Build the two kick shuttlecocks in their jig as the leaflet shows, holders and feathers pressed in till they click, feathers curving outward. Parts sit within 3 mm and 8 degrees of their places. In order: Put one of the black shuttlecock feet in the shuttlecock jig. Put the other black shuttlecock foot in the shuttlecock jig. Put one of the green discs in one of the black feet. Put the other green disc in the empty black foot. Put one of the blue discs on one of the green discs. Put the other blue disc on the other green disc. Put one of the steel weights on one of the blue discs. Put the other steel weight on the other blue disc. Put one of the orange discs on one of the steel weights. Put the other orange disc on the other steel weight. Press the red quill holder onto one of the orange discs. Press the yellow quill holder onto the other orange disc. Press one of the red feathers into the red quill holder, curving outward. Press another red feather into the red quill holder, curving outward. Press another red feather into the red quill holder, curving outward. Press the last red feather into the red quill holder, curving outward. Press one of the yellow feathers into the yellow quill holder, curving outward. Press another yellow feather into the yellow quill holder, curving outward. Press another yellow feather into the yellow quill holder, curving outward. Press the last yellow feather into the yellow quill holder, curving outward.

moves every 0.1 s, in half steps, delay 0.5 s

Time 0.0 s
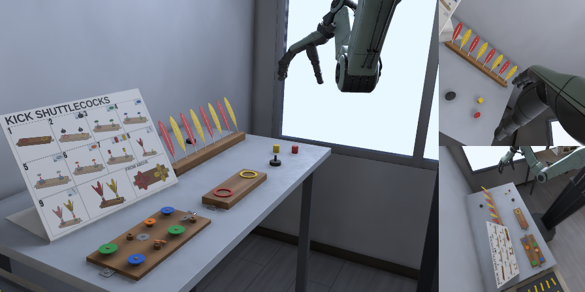C519 R570565618500600500413500549115t519487648i527625649m505626650r484626645e590548532

hold
Rm500498500
Ri497500500m500477498r500488501
Ri495500500m501448482r500451492
Ri494500499m502437455r502431465
Ri495500499m502456451r503443438
Rm502483467r504475447
Rm501496487
Rm500499493r500500492
Ri500501500m500500494
R495508494t500503501i500498500m500500496
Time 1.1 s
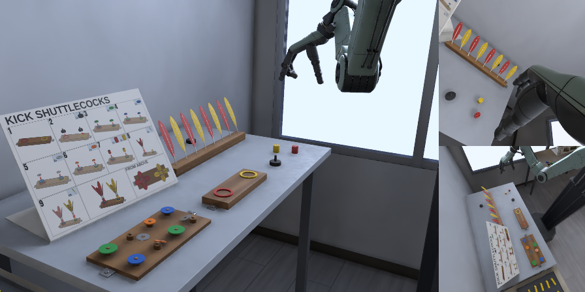C519 R570565618500600500413500550090t519487648i522623649m506570628r483573633e590548532

R490522483t500507501i500494500
R481540471t500510501i500491500
R473556460t500510500i500491500
R467570449t500510500i500491500
R466576443500502500500t500510500i500490498
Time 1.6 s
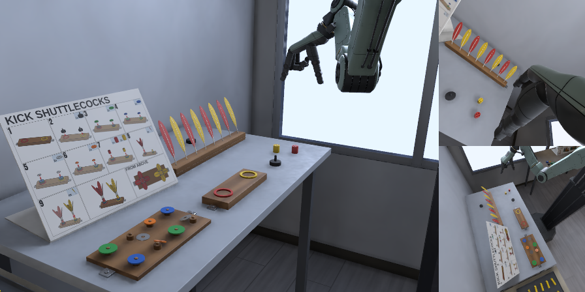C519 R570565618500600500413500549080t520487647i520620650m508553591r487548580e590548532

R464578442t500510500i500490492
R464578445t500510495i501490486
R464578445t500511488i502491484
R464578445t501509484i501497492
R463578443500502500500t501505490i501498495
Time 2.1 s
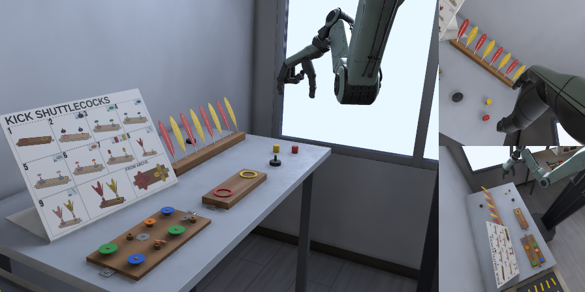C519 R564577610500600500413500549060t520501649i520607650m508553590r487548580e587555521

R466578443t501503494i500500499
R470572450t500503501i501496498m500500499r500501499
R477562462t500501498i500500499m500500501r500501500
R485550476t500501500i500499500m500499500
R492542489t501500496i500502500m500500501r500500501
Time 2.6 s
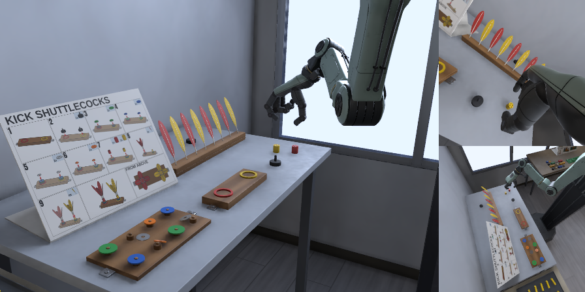C519 R554599594500600500414500550033t521519637i521590633m508553590r487548580e583562500

R498526497
hold
R500500500t500500499
Rm500500499
hold
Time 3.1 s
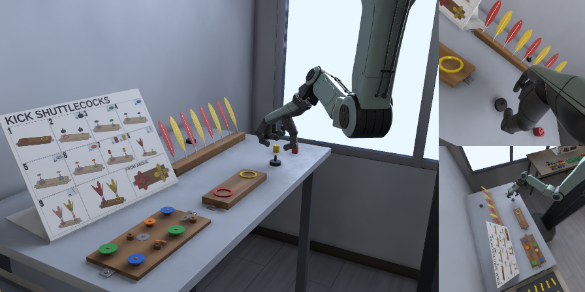C519 R547619582500600500414501551029t521522632i522589631m508552590r487549580e582565485

R500500500
hold
R500510500
R500526500501500502500
R500536500
R500536500
R500524500
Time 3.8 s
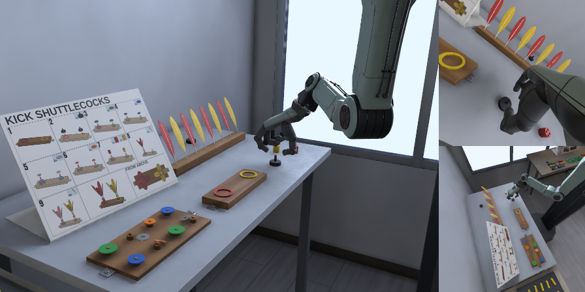C519 R547621582500600500414500551029t522523629i522590631m508552589r487549580e582565485

R502510499
hold
hold
hold
Rt500503500i500496500
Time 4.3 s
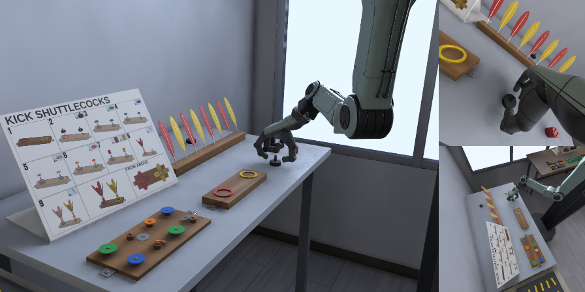C519 R547628582499600500414500551029t522523629i522590631m508552589r487549580e582565485

Rt500505500i500495500
Ri500495500
Rt501504500i501495500
Ri501495500
Rt500503500i501495500
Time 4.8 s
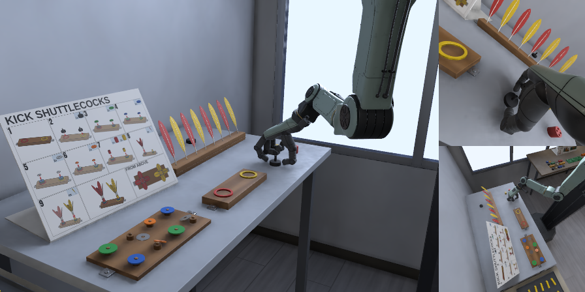C519 R547629582500600500414499551029t522523629i522590631m508552589r487549580e582565485

Rt500498500i500499500
Rt500502499i500497498m500500498r500500498
Rt501506498i501494497m500500496r500500496
Rt500508497i501493497
R500490500m500500496r500500496
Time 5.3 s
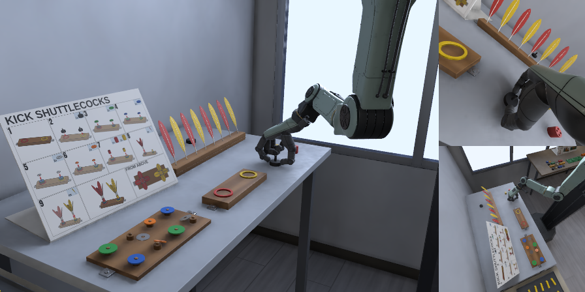C519 R547629582500600500414499551019t523529629i523582631m508552589r487549580e582565485

R499472498t500508498i501491498m500500496r500500497
R492456489500494500500m500500496r500500497
R480446473500486500500m500500496r500500497
R468458454500476500500t501508497m500500496r500501497
R462480441500468500500m500500497r500501497
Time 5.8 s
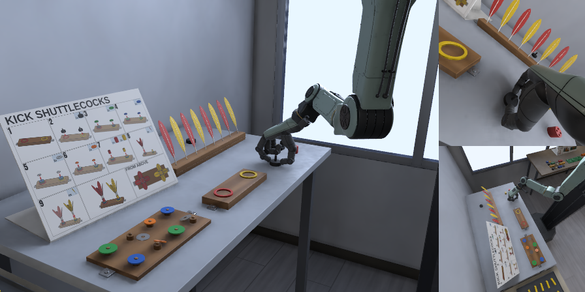C519 R547629582500600500414500551018t522530628i523581630m508553585r487549576e582565485

R457494435497466500500i502491496m500501497r500501497
R456498433497466500500
R456500433498464501500m500501498r499501498
R456500433498464501500
R456500433498464501500
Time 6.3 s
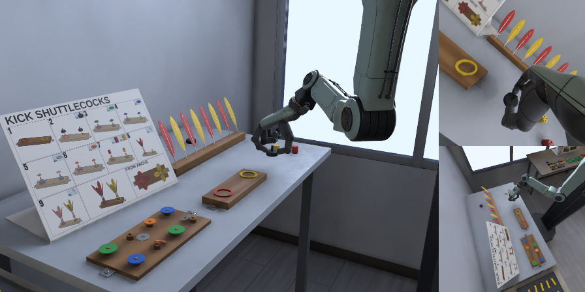C519 R542618574500600501408499539017t522530629i523580631m508553579r487549571e582565482

R456500433498464501500
R456500433498464501500
R456500433498464501500
R456500433498466501500
R456500433498466501500
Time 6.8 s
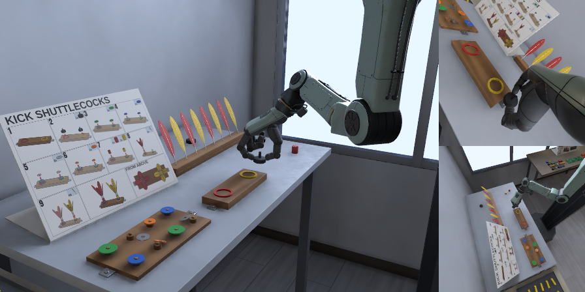C519 R530618556500600501400500507018t523530629i523580631m508554576r486551568e583565476

R456498433497464502500
R456498433497464502500
R457498435498466501500
R457500435498466501500
R461502444498470501500
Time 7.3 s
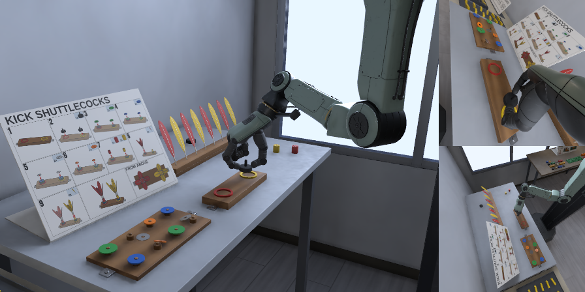C519 R516618535501600501405501470018t523530629i523580631m508554576r486551567e584565473

R469506455498476501500
R480512470497484502500
R489520486497492502500
R496518495
hold
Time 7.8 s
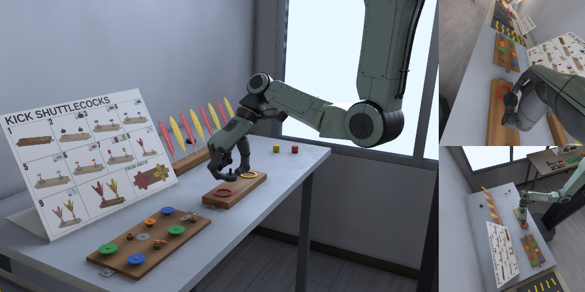C519 R505617518501600501419501441018t523530629i523580631m508554576r486551567e583565475

hold
hold
R498508501501500502500
R498516501
R499518498
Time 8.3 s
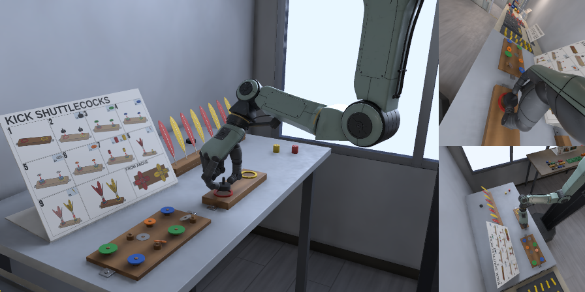C519 R502621513500600499424499435018t523530629i523580631m508554576r486551567e582565476

R499514498
hold
hold
R500504500
hold
Rt500506498i501493498r500501500
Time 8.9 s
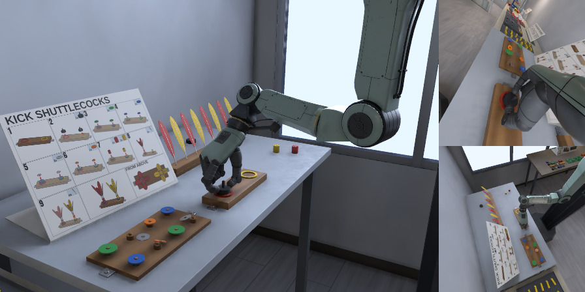C519 R502624513499600500424499435018t523530629i524580631m508554576r486551567e582565476

R500502500t500502499i500498499r500501500
Rt500499500i500500499r500499500
Ri500501500r500499500
Rt500498500
Ri500501500
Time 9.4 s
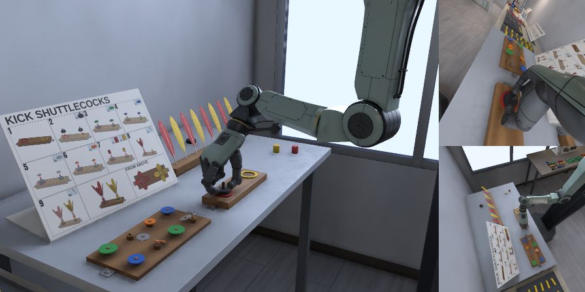C519 R502624513499600500424499435018t523530629i524581630m508554576r486551567e582565476

Rt500496501i500503500
Rt499492501i499508500m500499504r500499503
Rt499494501m500499507r500499506
Rt499498499i499504500m500500507r501497508
Rm500500507r501499507
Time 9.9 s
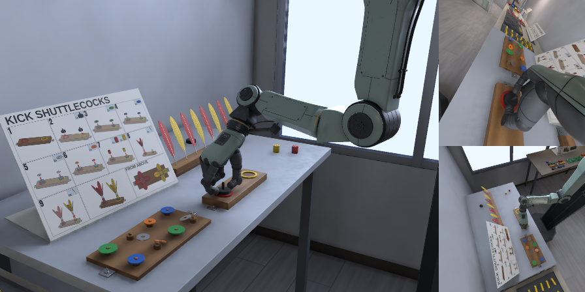C519 R502624513499600500424499435020t523529629i523582630m508554576r486551567e582565476

Rm500500506r500500505
R500496500m500499505r500500503
R500480500r500500502
R500460500
R500436500m500500501
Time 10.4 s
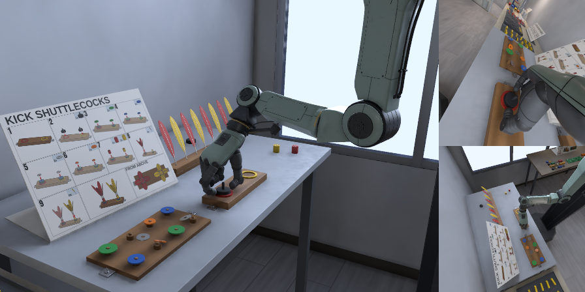C519 R502625513499600500424499435031t522522630i522590630m508553582r486549574e582565476

R500416500
R500408500
R500414500
R498434501
R498454501
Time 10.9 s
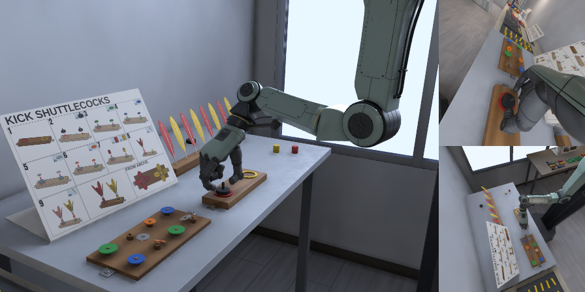C519 R502620513499600500424499435030t522522629i522590630m508552589r487548579e582565476

R500476500
hold
hold
hold
B500500499
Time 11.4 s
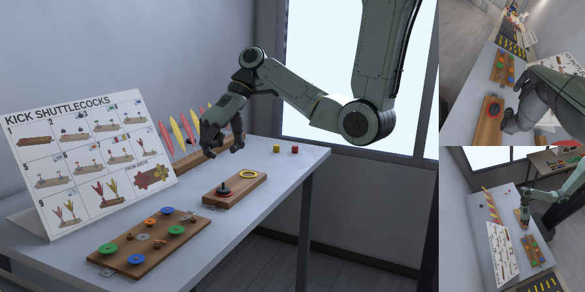C519 R502598513499600500424499435030t522522629i522590630m508552590r487548579e580565478

B500500496
B500500490
B500500485
R500500500 B500500480
B500500476
B500500471
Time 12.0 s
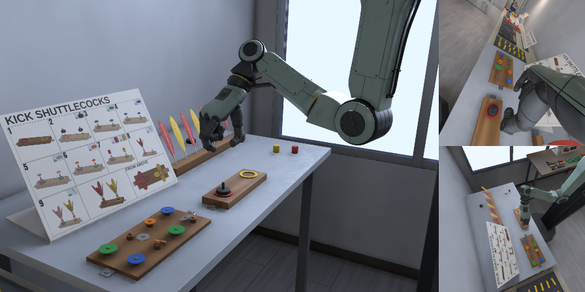C519 R502595514499600500424499435030t522522629i522590630m508552590r487548579e579565479

B500500467
R501500502 B500500462
B500500458
B500500455
B500500452
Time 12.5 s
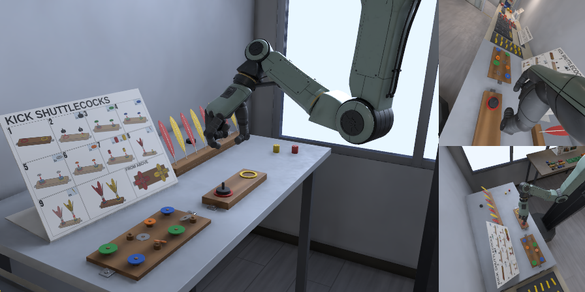C519 R506595520499600500419499441030t522522629i522590630m508552590r487548579e580565481

B500500448
B500500444
B500500441
B500500439
B500500437
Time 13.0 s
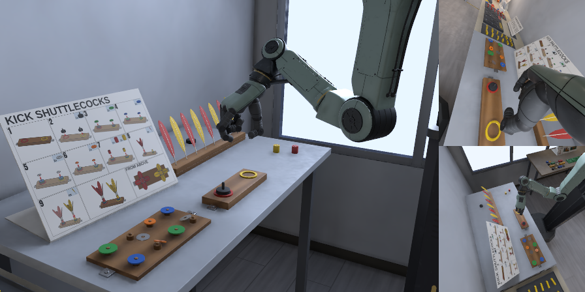C519 R517595537499600500410499456030t522522629i522590630m508552590r487548579e583565484

B500500435
B500500433
B500500432
B500500431
B500500431
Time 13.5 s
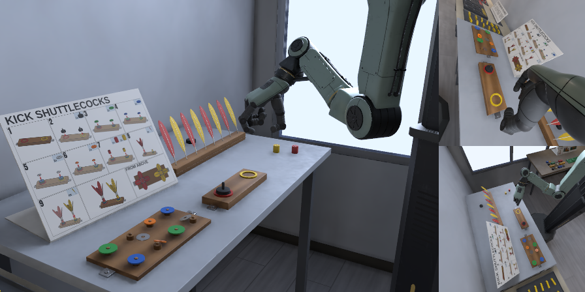C519 R536595554499600500402499478030t522522629i522590630m508552590r487548579e588565488

B500500431
B500500431
B500500431
B500500432
B500500433
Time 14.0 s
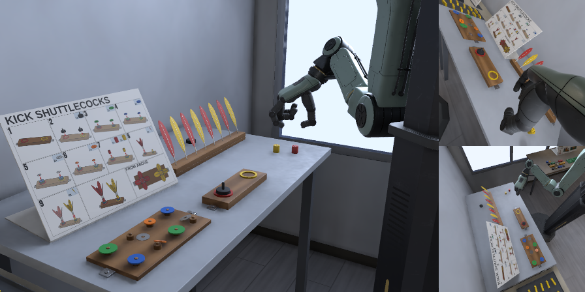C519 R558595567499600500400499502030t522522629i522590630m508552590r487548579e593565490

B500500435
B500500437
B500500439
B500500442
B500500445
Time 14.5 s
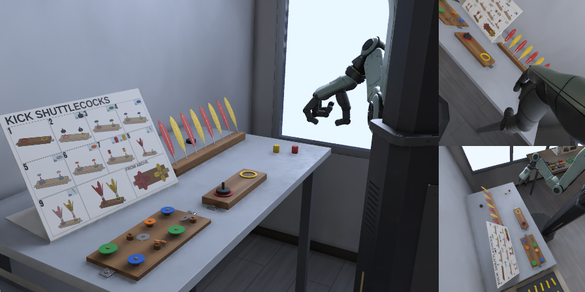C519 R587595574499600500404499528030t522522629i522590630m508552590r487548579e600565491

B500500448
B500500451
B500500455
B500500459
B500500462
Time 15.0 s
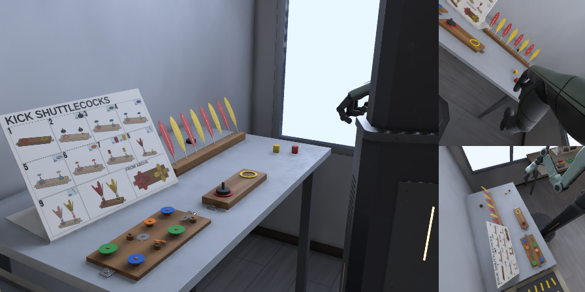C519 R615595574499600501414499552030t522522629i522590630m508552590r487548579e607565490

B500500467
B500500472
B500500476
B500500481
R498500501 B500500486
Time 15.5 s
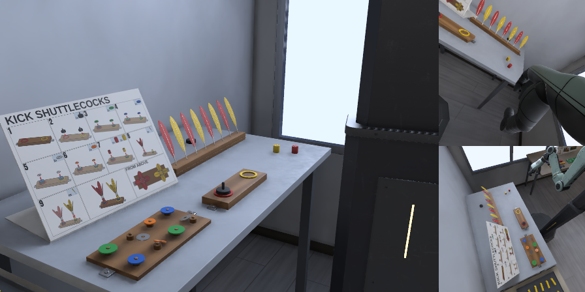C519 R632595570499600501424499564030t522522629i522590630m508552590r487548579e611565489

B500500491
B500500495
B505500499
B515500501
B527500501
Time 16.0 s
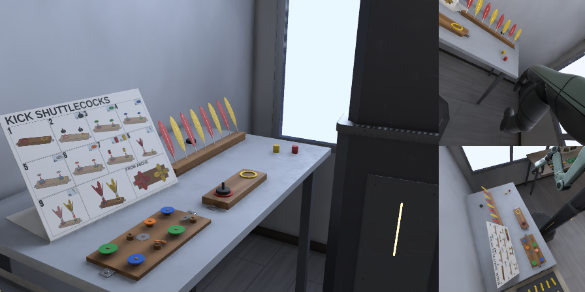C519 R642595567500600501430499571030t522522629i522590630m508552590r487548579e613565488

B539500501
B547500502
B551500502
B551500502
B548500502
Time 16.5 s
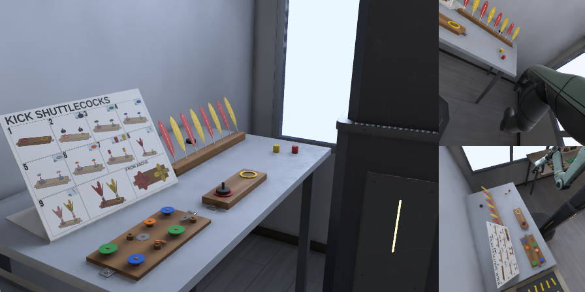C519 R644594570500600501431499572030t522522629i522590630m508552590r487548579e615565490

B542500502
B532500501
B519500500
B507500501
B500500505
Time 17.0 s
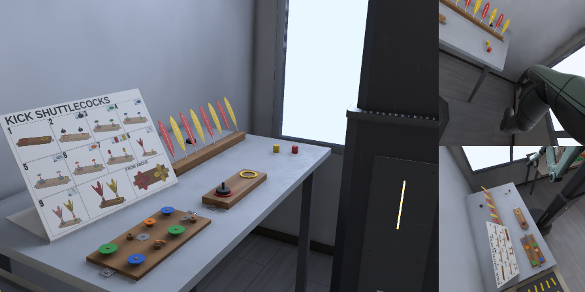C519 R656595595500600501430499572030t522522629i522590630m508552590r487548579e626565513

B499500511
B500500518
B500500525
R501502504 B500500532
R497498500 B500500538
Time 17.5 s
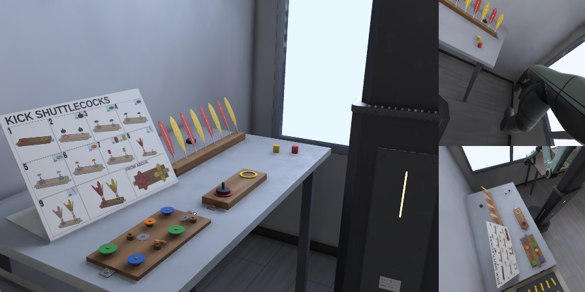C519 R661595606499600500430499571030t522522629i522590630m508552590r487548579e632565526

B500500544
B500500549
B500500553
R500502503499498498500 B500500557
B500500560
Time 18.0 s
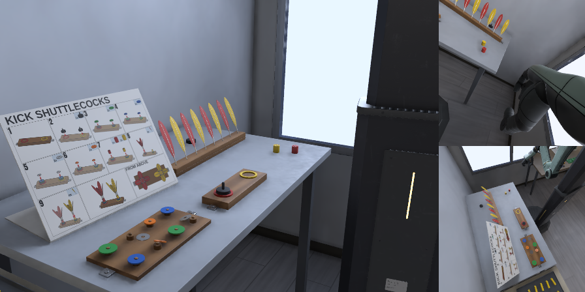C519 R651595609499600501424499565030t522522629i522590630m508552590r487548579e630565527

R499500498500500500500 B500500563
B500500565
B500500567
B500500567
B500500567
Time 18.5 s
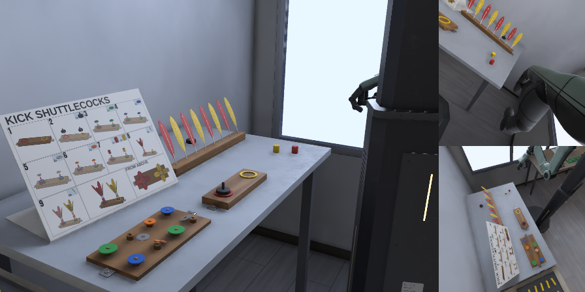C519 R626595613500600500411500545030t522522629i522590630m508552590r487548579e624565529

B500500566
B500500564
B500500561
B500500558
B500500555
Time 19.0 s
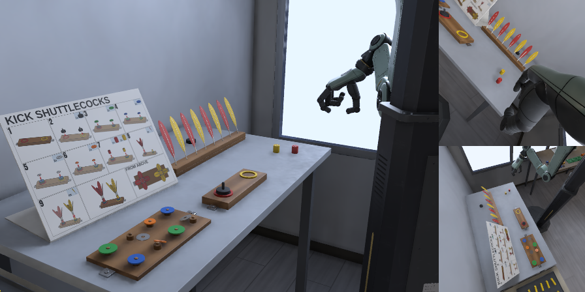C519 R601595612500600500403500524030t522522629i522590630m508552590r487548579e619565529

B500500551
B500500545
B500500539
B500500534
R501500502 B500500528
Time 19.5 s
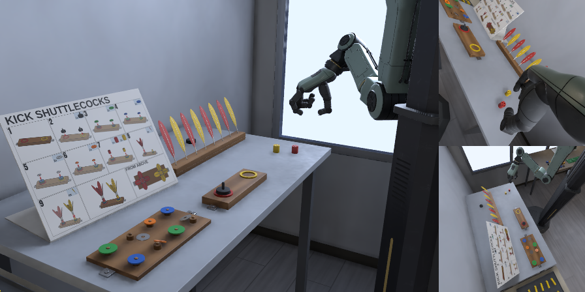C519 R573595603500600500400500498030t522522629i522590630m508552590r487548579e612565528

B500500521
B500500513
R503500500 B500500507
hold
hold
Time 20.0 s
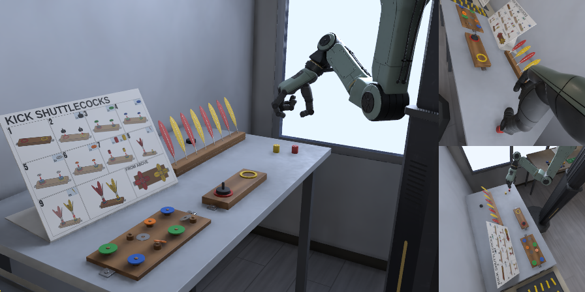C519 R559595596500600500401500483030t522522629i522590630m508552590r487548579e608565527

R498500501
R491496504500506500500
R482494509500514500500
R472490516502524499500
R461486521502530499500
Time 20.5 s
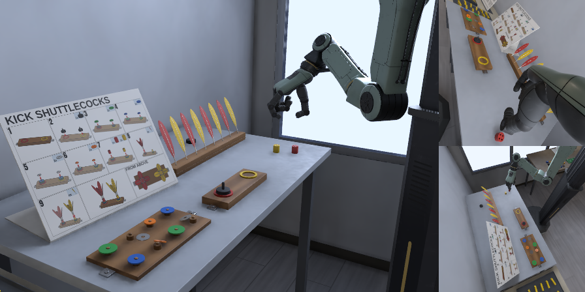C519 R557595594500600500402500481030t522522629i522590630m508552590r487548579e607565527

R455484523502534499500
R453484525502536499500
R453484527503536500500
R453484527503536500500
R452484526503538500500
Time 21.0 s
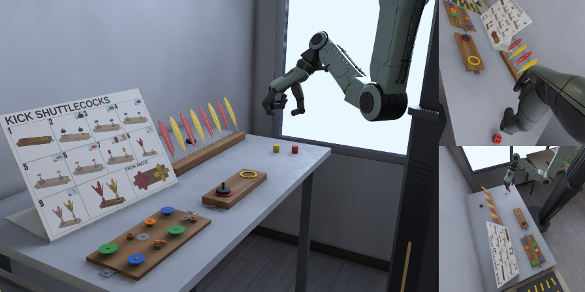C519 R552593597501600501400501494030t522522629i522590630m508552590r487548579e607565527

R451484524503538500500
R452482526502536499500
R451482529502536499500
R450484527503538500500
R452484526503538500500
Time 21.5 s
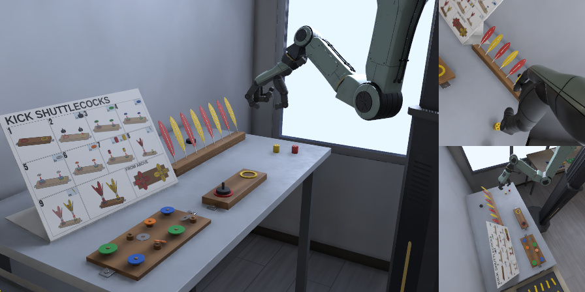C519 R540589604503600501404502529030t522522629i522590630m508552590r487548579e605565529

R453484525502536499500
R453484525502536499500
R452484526503536498500
R452484526503536498500
R452482526503536500500
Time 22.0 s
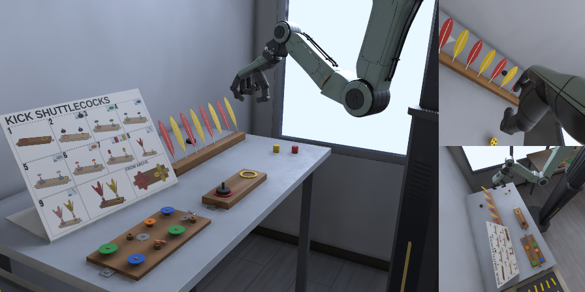C519 R526584611504600500421503561030t522522629i522590630m508552590r487548579e599564535

R453482527503536500500
R453484527502536499500
R452484526502536499500
R452484526503536498500
R452484526503536498500
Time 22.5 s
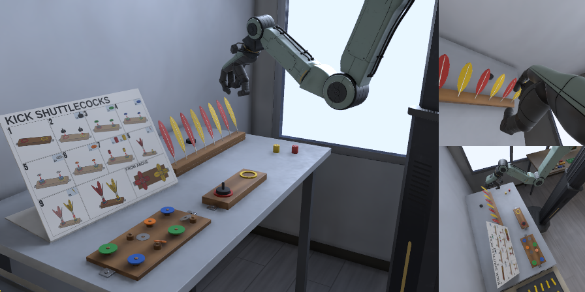C519 R513580619506600500447503585030t522522629i522590630m508552590r487548579e587561542

R453482525502536499500
R455482526502536499500
R453484527502536499500
R453484527502536499500
R452484526502536499500
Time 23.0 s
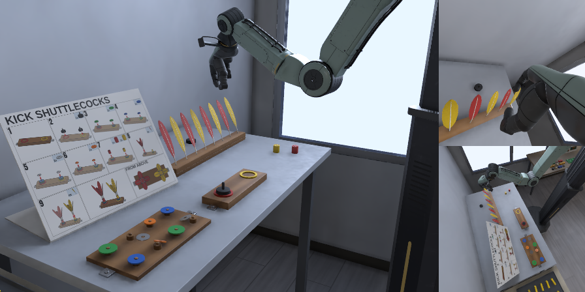C519 R500576626507600499480502598030t522522629i522590630m508552590r487548579e571553550

R453484525502534499500
R459484523502532499500
R464486522502528499500
R470488517502522499500
R477490512502518499500
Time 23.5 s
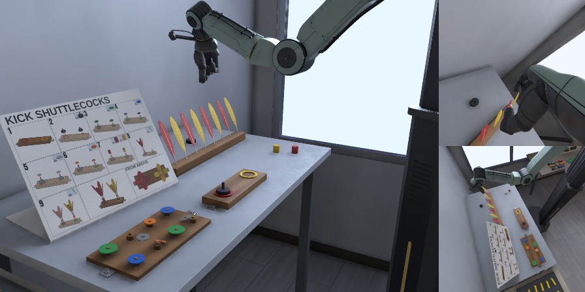C519 R487571633507600497516502599030t522522629i522590630m508552590r487548579e553540558

R488494507501510502500
R497498502501504502500
hold
R500498500
hold
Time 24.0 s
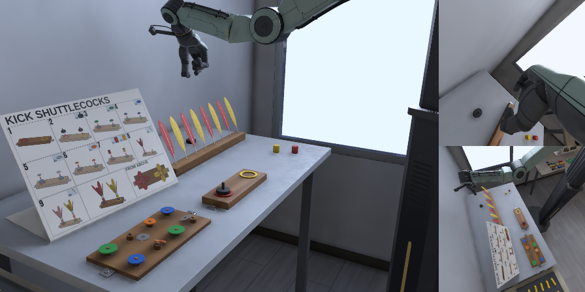C519 R476568639509600496543500590030t522522629i522590630m508552590r487548579e535516567

R500502500
R500510500e500510500
R500522500e500522500
R500532500e500534500
R500540500e500540500
R500548500e501542502
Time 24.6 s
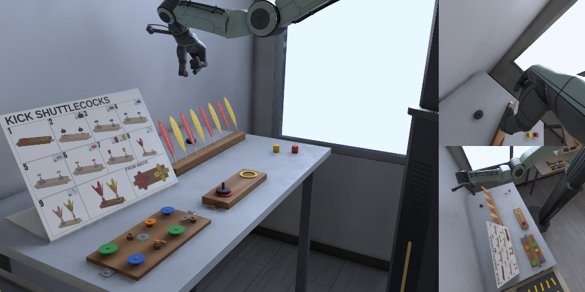C519 R475567640508600496545500589030t522522629i522590630m508552590r487548579e534514567

R500552500e501542502
R500544500e501542502
R500542500e500542500
R500542500e500542500
R500540500e501542502
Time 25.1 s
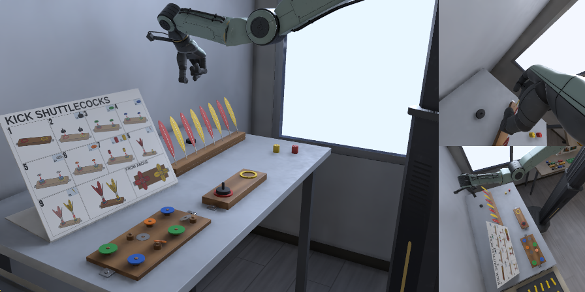C519 R475574640508600496545500589030t522522629i522590630m508552590r487548579e534521567

R500538500e501542502
R501540502e501542502
R501542502e501542502
R500542500e500542500
R500542500e500542500
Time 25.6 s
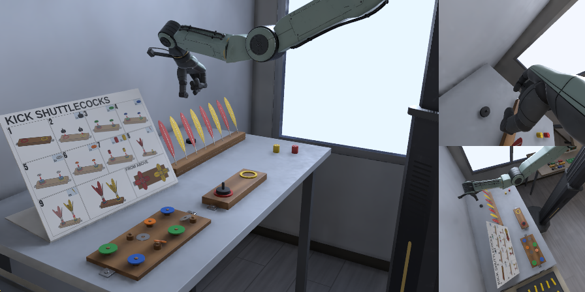C519 R475589640508600496545500589030t522522629i522590630m508552590r487548579e534535567

R500542500e500542500
R502540499e500542500
R500538500e500540500
R500538500e500540500
R500542500e500540500
